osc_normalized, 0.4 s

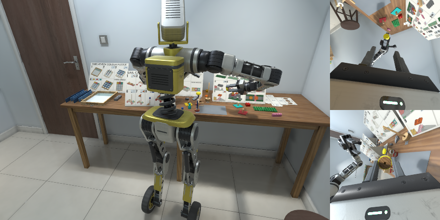R 474 -255 180, 25 93 -28, 47 -36 -80, 37. L 471 -35 270, 0 -88 -47, 87 -23 44, 51. Base. Camera -889 -400 643, 81 40 -44, 43 -90 -3

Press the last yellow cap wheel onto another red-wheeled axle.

[-0.019, 0.567, 0.233, 0.745, -0.040, 0.055, 1.00, -0.003, -0.088, -0.011, -0.045, -0.005, -0.003, 0.08, 0.000, 0.000, 0.000]
